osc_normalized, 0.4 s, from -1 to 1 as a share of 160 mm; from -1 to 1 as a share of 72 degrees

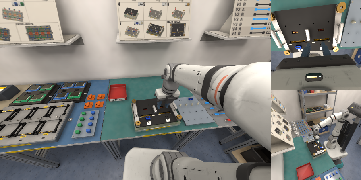R 333 16 127, 0 1 -100, 21 -98 -1, 38. Base. Camera 6 155 549, 73 4 -68, 6 -100 0

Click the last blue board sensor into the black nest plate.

[0.313, -0.519, 0.009, 0.001, 0.002, -0.010, 0.31, 0.000, 0.000, 0.000]
